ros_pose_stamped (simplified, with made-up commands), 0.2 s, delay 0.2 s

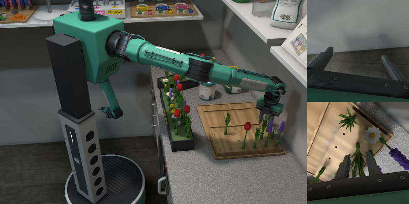R 318 -901 1046, -2 1 -100, -4 -100 0, 35. L 330 286 587, 24 87 -44, 59 -49 -64, 110. Base. Camera -894 -1175 1939, 65 52 -56, 62 -79 -2
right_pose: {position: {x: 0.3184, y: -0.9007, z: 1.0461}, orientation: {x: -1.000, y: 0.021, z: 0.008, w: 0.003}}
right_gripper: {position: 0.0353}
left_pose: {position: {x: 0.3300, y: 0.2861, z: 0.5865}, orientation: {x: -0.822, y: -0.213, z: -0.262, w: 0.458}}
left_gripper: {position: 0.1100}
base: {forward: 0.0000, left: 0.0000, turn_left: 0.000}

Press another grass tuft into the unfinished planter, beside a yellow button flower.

right_pose: {position: {x: 0.3304, y: -0.8722, z: 1.0951}, orientation: {x: -1.000, y: 0.017, z: 0.008, w: 0.002}}
right_gripper: {position: 0.0256}
left_pose: {position: {x: 0.3299, y: 0.2862, z: 0.5864}, orientation: {x: -0.822, y: -0.213, z: -0.262, w: 0.458}}
